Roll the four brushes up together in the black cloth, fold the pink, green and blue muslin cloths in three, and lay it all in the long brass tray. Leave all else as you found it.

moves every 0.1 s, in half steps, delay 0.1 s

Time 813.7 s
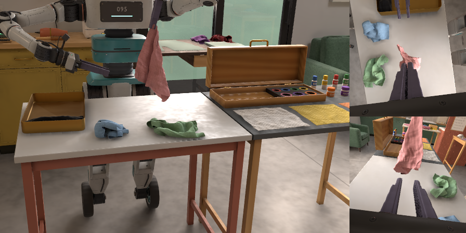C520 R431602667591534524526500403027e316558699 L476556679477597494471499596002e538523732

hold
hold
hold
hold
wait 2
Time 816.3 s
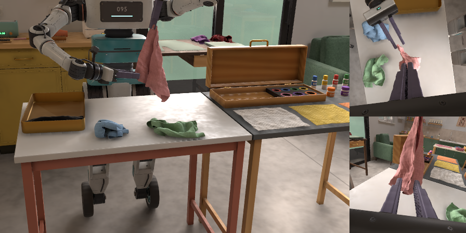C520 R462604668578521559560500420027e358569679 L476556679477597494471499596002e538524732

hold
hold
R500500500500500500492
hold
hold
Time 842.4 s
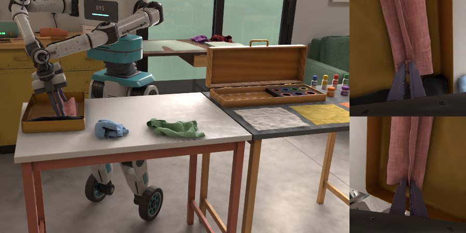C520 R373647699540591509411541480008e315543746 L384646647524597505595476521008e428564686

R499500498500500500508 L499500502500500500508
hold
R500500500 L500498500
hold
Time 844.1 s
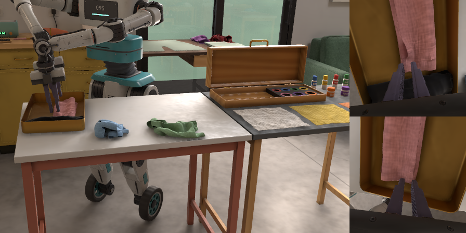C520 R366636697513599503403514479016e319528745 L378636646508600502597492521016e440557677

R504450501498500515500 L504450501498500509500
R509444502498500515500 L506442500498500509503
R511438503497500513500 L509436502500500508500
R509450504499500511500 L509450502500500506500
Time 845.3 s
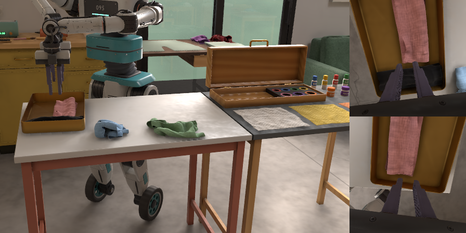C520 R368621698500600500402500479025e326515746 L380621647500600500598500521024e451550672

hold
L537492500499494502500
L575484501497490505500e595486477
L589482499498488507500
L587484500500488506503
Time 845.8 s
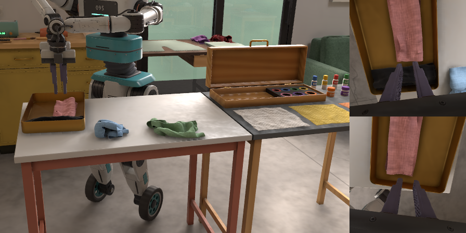C520 R369621698500600500402500479025e326515746 L393618647497600498596504527024e467548669

L585484500500490506500
L585488500498490507500
L583490501497488505500
L583490503499488504500
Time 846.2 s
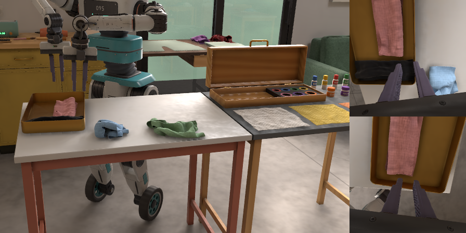C520 R368621698500600500402500479025e326515746 L409616646492600495594509534027e489548670

L582492503500490506500e589494524
L581494501498490507500e585492531
L581494501497488505500
L581496501499488504500
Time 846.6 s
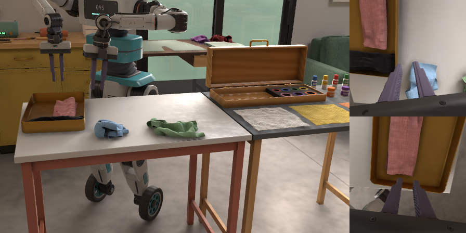C520 R368621698500600500402500479025e326515746 L429614647487599492589515542027e509547677

L579496502499490504500
L579496502498490507503
L577496500498488507500
L577498502497488505500
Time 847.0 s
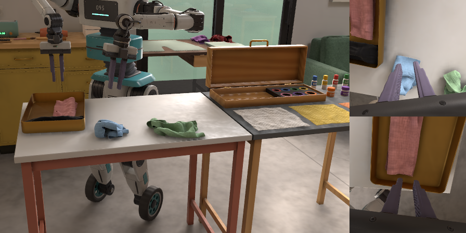C520 R368621698500600500402500479025e326515746 L445613647483598489585520549027e526548688

L575500503497490505500
L575500503498490507500
L575500503498490507500
L575502503493490506500
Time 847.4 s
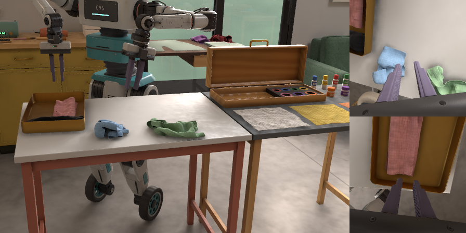C520 R368621698500600500402500479025e326515746 L463613648479597485579526556030e538548702

L575504501491490506500
L573506501494490508500
L573508501494490508500e534500574
L573512503492490508500e528502573
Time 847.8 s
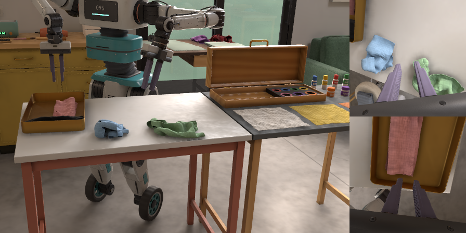C520 R368621698500600500402500479025e326515746 L478614648475594479573533559030e547547719

L571512504492492508500e521502571
L571514504493492506500e517500566
L571516502493490506500e515502564
L571516502492490508500
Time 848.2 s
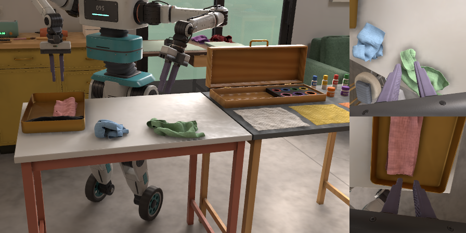C520 R368621698500600500402500479025e326515746 L494616648471591471567541562030e551547734

L569518502492490508500
L569520502493490506500
L569522502493490506500
L568522505492490508500
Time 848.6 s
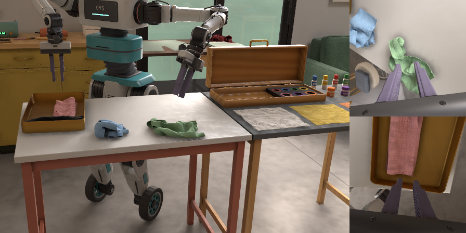C520 R368621698500600500402500479025e326515746 L509621649468588464560548564030e552548745

L568524505492490508500
L567524503492490508500e497526536
L565526503491492506500
L559526503493492506500
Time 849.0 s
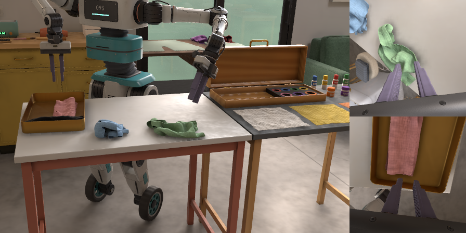C520 R368621698500600500402500479025e326515746 L524626649465583456551556565030e551553753

L538516502497494503500
hold
L500500500500500500500
hold
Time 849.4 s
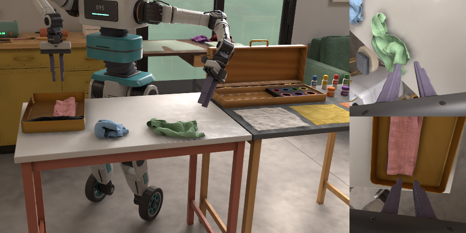C520 R368621698500600500402500479025e326515746 L531629650465581453548559565030e551555754

hold
L488514493505498497497
L478526487509496494500
L477532485511494493500
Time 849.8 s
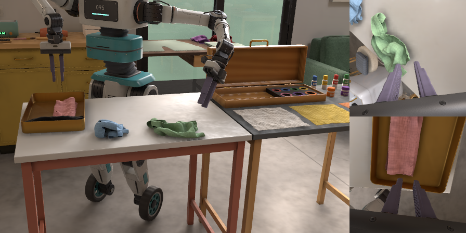C520 R368621698500600500402500479025e326515746 L529631649467583454548556567030e552553751

L479530485511494493500
L484528486509496494497
L486530487509496494500
L488530487
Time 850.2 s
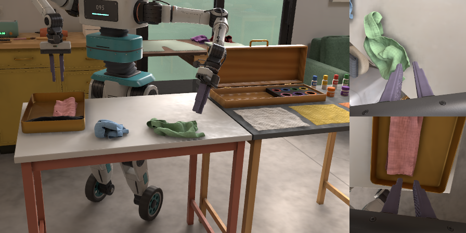C520 R368621698500600500402500479025e326515746 L525637646472587460548549573024e552550741

L488530487501500498500
L492530486
L492528486
L495522489
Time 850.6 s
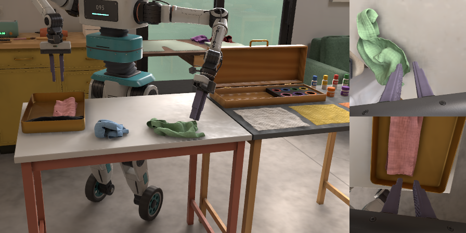C520 R368621698500600500402500479025e326515746 L522644643474588461549547574024e551551734

L497516495
hold
L499502498
hold
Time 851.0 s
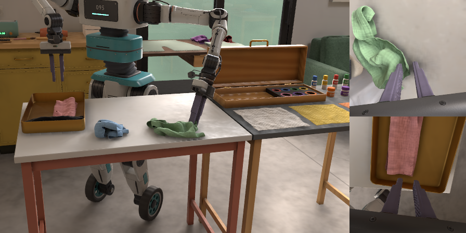C520 R368621698500600500402500479025e326515746 L522647641474588461549547574024e551551732

L500500500500500500494
hold
hold
hold
hold
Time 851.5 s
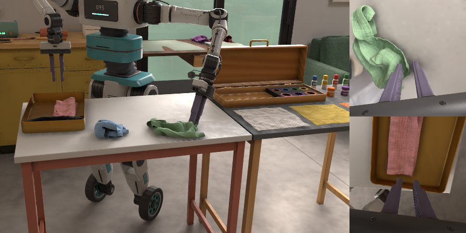C520 R368621698500600500402500479025e326515746 L522647641474588461549547574018e551551732

hold
L500500500500500500494
hold
hold
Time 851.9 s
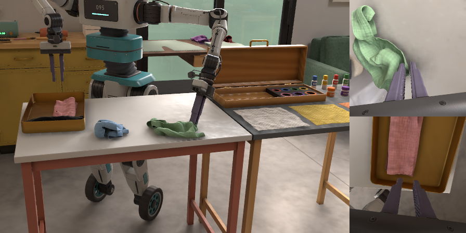C520 R368621698500600500402500479025e326515746 L522647641474588461549547574012e551551732

hold
L500500500500500500496
hold
L500502500
hold
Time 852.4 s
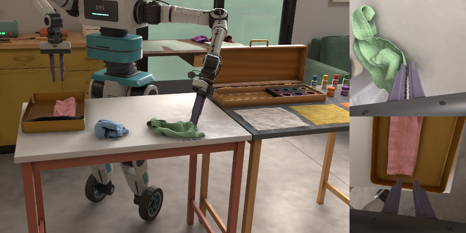C520 R368621698500600500402500479025e326515746 L522647641474588461549547574006e551551732

L498500501500500500494
L498500501
hold
hold
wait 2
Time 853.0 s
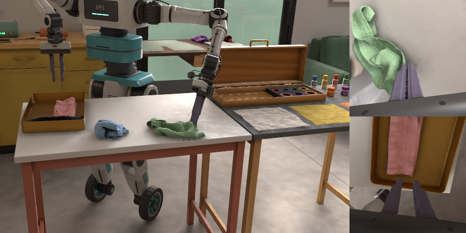C520 R368621698500600500402500479025e326515746 L521647641474588461549547574002e551551732

R502488499493494498500 L497478503502498499500
R504476501486488495500 L493458506506496498500
R504470501484484494500 L489450507505496497500e503498518
R504472499486484493500 L486452508505498497500
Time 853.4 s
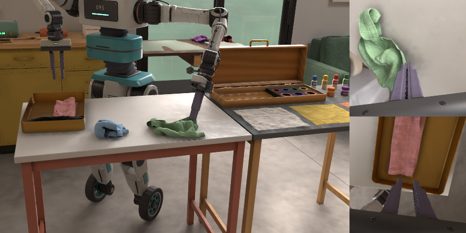C520 R369617698503600492404501471025e323512750 L520640642476590463548544576002e551550735

R506474498486486493500 L484452508505498497500
R508476500484486494500 L482454509505498497500
R508476500484486494500 L478456510506498498500
R508478500486486493500 L474458511507498502500
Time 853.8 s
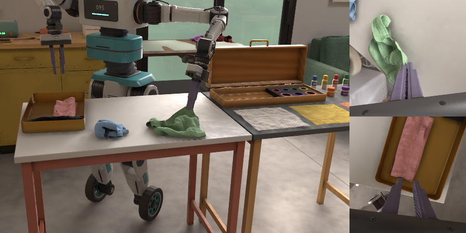C520 R371611698510597480409501459025e318509757 L515628645479592466547540579002e551548737

R510480497486486493500 L468458513505498505500
R510482497485486491500 L464460512505498505500
R510484499483486492500 L458462513505500503500
R510488499484486494500 L454462512507500502500
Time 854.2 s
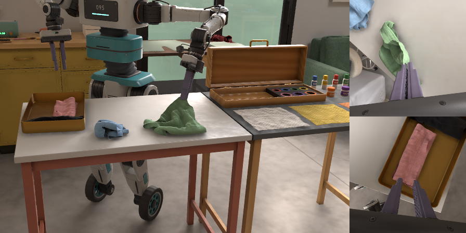C520 R373607697517594471413501451025e313509763 L508621647477592469546538580002e551547737

R512490499487486491500 L452460513507500502500
R512492499488486487500 L452460513505500505500e499506488
R514492498487486483500e472522526 L450460515505498505500e498508486
R515492496487488483500e475522523 L450460515505498503500
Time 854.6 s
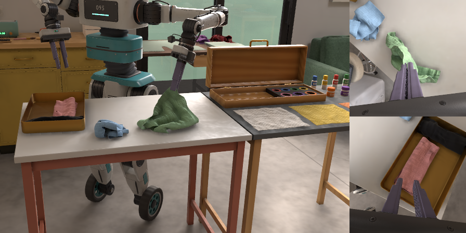C520 R376605697529589464419503441025e307513768 L497612651475593473544536582002e551548735

R517492495488488485500 L454458512507500502500
R519494495486486485503 L456456512507500504500
R521492494486486485500 L456454514507500504500
R523492494488486485500 L456452514505500503500
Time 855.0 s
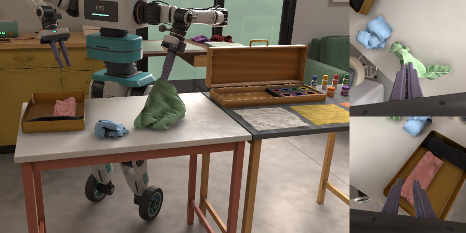C520 R381603696545579459427506432028e302519772 L486601654473594477543533584002e550548729

R523492492488486485500 L458450513505500503500
R525494491488488485500 L458450513507502502500
R527494491487488483500 L458450513507502502500
R528494490487486483500 L460448513507500502500
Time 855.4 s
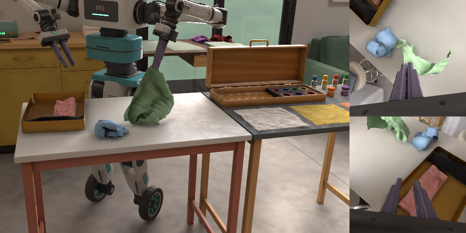C520 R386602694556571457434507425028e298528773 L478591657471594481543530585002e548547721

R528496490486486485500 L459446515507500502500
R530496490486486485500 L458446513505502503500
R532496489487486483500 L460446513505502503500
R532496487487488483500 L459444515507500502500
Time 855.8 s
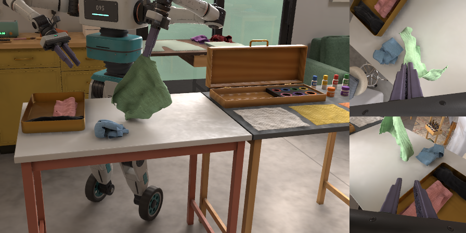C520 R392601692569559457443507418028e296541773 L469579660470594485543528586002e544546712

R532496487486488485500 L458442513507500502500
R534496489486486485500 L460442513507502502500
R536498488488486485500 L460440515505502503500
R536498486488486485500 L459438515505500503500
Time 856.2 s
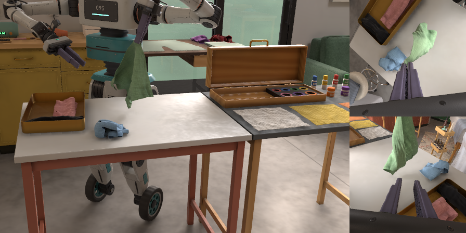C520 R400600689579546460453504412028e297555771 L460565663468594489544525587002e537543700

R538498488485488483500 L458438513507500502500e461472454
R536500488486488485500 L462442512507502502500
R521500492491492490500 L477464508
hold
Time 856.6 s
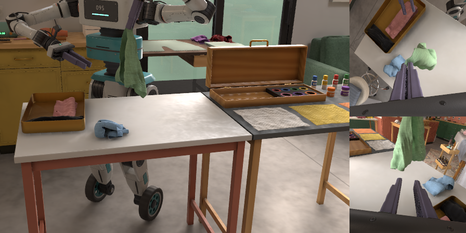C520 R407600686587534463461500408028e301569769 L453554666467594493544522587002e529538692

R502498499 L500500500
L500500500
hold
hold
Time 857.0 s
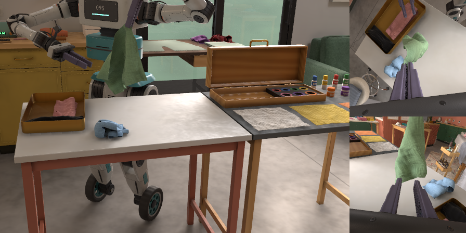C520 R407600686587534463461500408028e301569769 L452554666466594493544522587002e529538692

hold
hold
hold
hold
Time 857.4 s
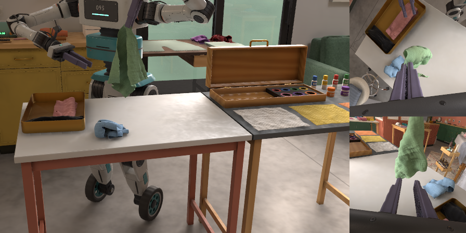C520 R407600686587534463461500408028e301569769 L452554666466594493544522587002e529538692

hold
hold
hold
hold
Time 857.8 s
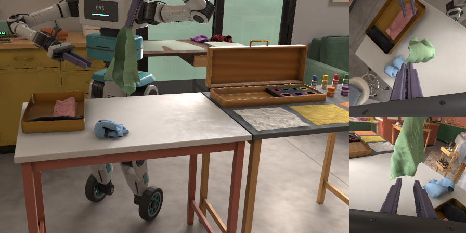C520 R407600686587534463461500408028e301569769 L452554666466594493544522587002e529538692

hold
hold
hold
hold
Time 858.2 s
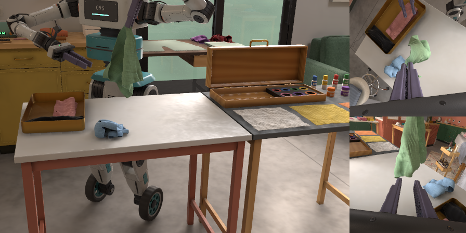C520 R407600686587534463461500408028e301569769 L452554666466594493544522587002e529538692

hold
hold
hold
hold
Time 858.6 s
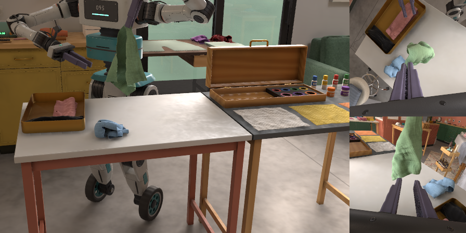C520 R407600686587534463461500408028e301569769 L452554666466594493544522587002e529538692

hold
hold
hold
hold
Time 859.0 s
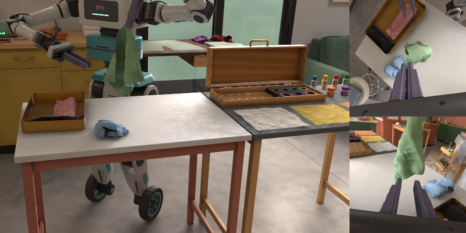C520 R407600686587534463461500408028e301569769 L452554666466594493544522587002e529538692

hold
hold
hold
hold
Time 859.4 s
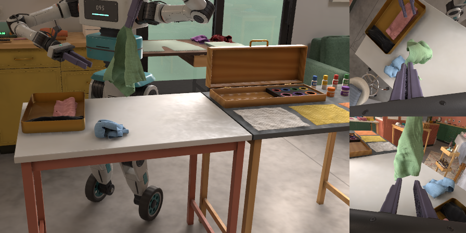C520 R407600686587534463461500408028e301569769 L452554666466594493544522587002e529538692

hold
hold
hold
hold
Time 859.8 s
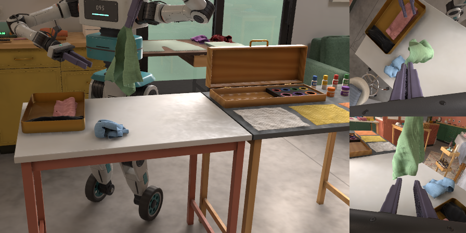C520 R407600686587534463461500408028e301569769 L452554666466594493544522587002e529538692

hold
hold
hold
hold
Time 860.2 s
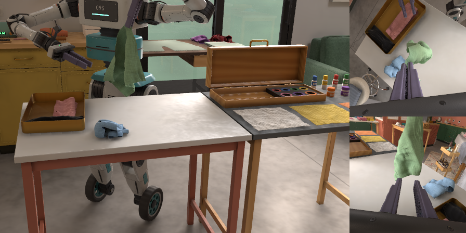C520 R407600686587534463461500408028e301569769 L452554666466594493544522587002e529538692

hold
hold
hold
hold
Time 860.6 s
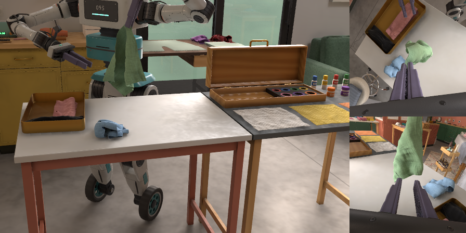C520 R407600686587534463461500408028e301569769 L452554666466594493544522587002e529538692

hold
hold
hold
hold
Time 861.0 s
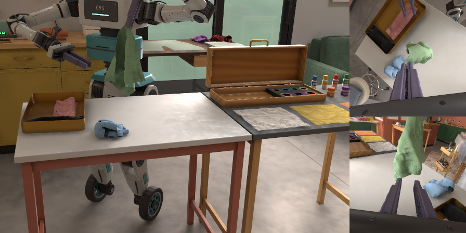C520 R407600686587534463461500408028e301569769 L452554666466594493544522587002e529538692

hold
hold
hold
hold
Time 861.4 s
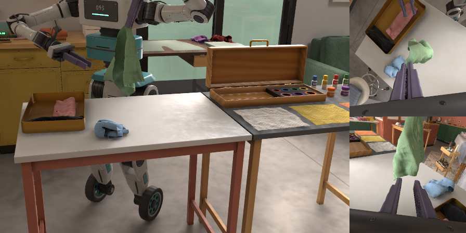C520 R407600686587534463461500408028e301569769 L452554666466594493544522587002e529538692

hold
hold
hold
hold
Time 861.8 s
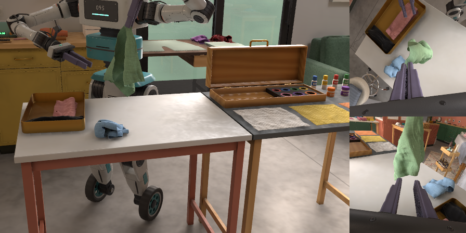C520 R407600686587534463461500408028e301569769 L452554666466594493544522587002e529538692

hold
hold
hold
hold
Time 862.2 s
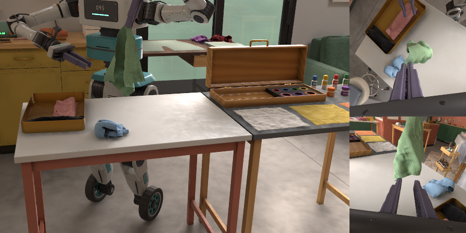C520 R407600686587534463461500408028e301569769 L452554666466594493544522587002e529538692

hold
hold
hold
hold
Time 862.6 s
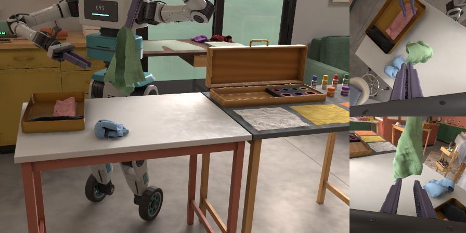C520 R407600686587534463461500408028e301569769 L452554666466594493544522587002e529538692

hold
hold
hold
hold
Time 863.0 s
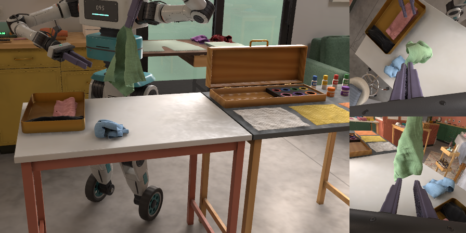C520 R407600686587534463461500408028e301569769 L452554666466594493544522587002e529538692

hold
hold
hold
hold
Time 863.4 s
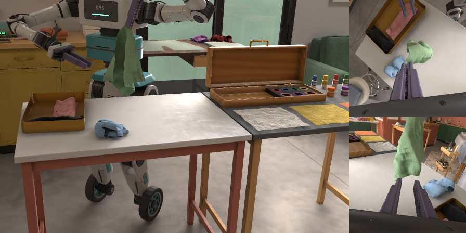C520 R407600686587534463461500408028e301569769 L452554666466594493544522587002e529538692

hold
hold
hold
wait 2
L502500499498506501500
